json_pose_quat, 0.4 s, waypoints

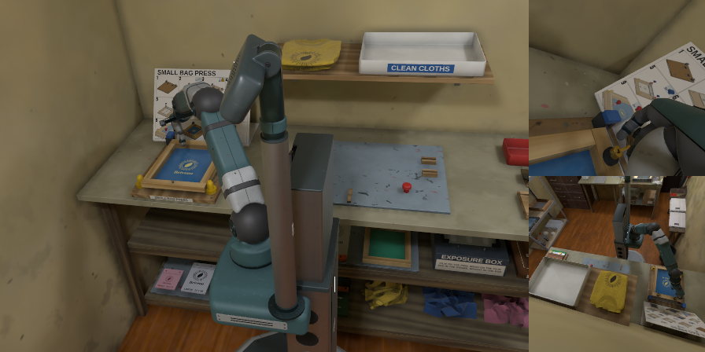R 494 -557 95, 4 -6 -100, 60 -80 7, 47, tips 15 4 123, 15 89 124, 6 44 75. Base. Camera -243 925 1004, 22 -79 -57, -97 -22 -7
{"arm": {"position": [0.494, -0.557, 0.095], "rotation": [0.035, 0.948, 0.316, 0.010], "gripper": 0.047, "thumb": [0.015, 0.004, 0.123], "index": [0.015, 0.089, 0.124], "middle": [0.006, 0.044, 0.075]}, "base": [0.000, 0.000, 0.000]}

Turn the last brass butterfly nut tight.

{"arm": {"position": [0.494, -0.558, 0.089], "rotation": [0.034, 0.949, 0.314, 0.012], "index": [0.015, 0.090, 0.125], "middle": [0.006, 0.044, 0.076]}}
